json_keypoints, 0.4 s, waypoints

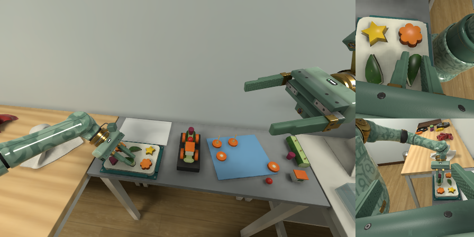R 367 -123 399, -15 97 -20, 99 15 1, 110. L 414 227 56, -15 -71 -69, -98 21 0, 20. Base. Camera 130 9 580, 71 8 -70, 11 -99 0
{"right": {"points": [384.1, -239.7, 423.2, 302.4, -133.1, 398.6, 431.0, -113.6, 399.8]}, "left": {"points": [432.4, 312.2, 138.4, 394.6, 231.3, 55.8, 433.3, 222.8, 55.9]}, "base": [0.0, 0.0, 0.000]}

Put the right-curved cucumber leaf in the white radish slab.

{"right": {"points": [383.5, -239.8, 423.1, 302.1, -133.0, 398.7, 430.6, -113.8, 400.0]}, "left": {"points": [432.8, 312.2, 126.1, 399.0, 230.6, 43.4, 430.0, 223.9, 43.5]}, "base": [0.1, 0.1, 0.000]}
